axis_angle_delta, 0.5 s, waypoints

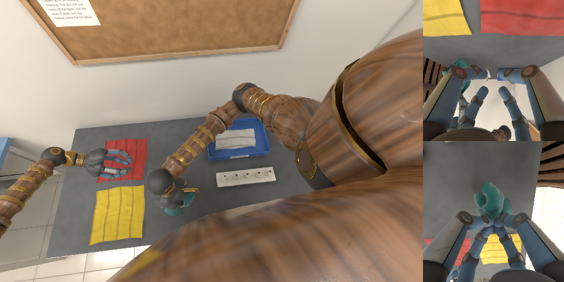R 280 53 1018, 0 0 -100, -33 95 0, 5, tips 0 -13 176, 11 1 175, 2 11 175, -11 -3 175. L 540 214 979, -29 -71 -64, 82 16 -54, 40, tips 0 30 179, 30 0 179, 0 -29 179, -30 0 179. Base. Head -28 64. Camera 91 -26 1860, 38 -20 -90, -46 -89 0

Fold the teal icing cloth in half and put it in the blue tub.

right position: 5.3 -1.9 6.4; rotation: -0.11 -0.05 0.99 1.6; gripper: 0.0; thumb: 0.0 1.4 -0.9; index: -2.1 -0.1 -1.4; middle: -0.3 -2.1 -1.4; ring: 2.1 0.3 -1.4
left gripper: 3.9; index: 0.1 0.0 0.0; middle: 0.0 0.0 0.0; ring: 0.0 0.0 0.0
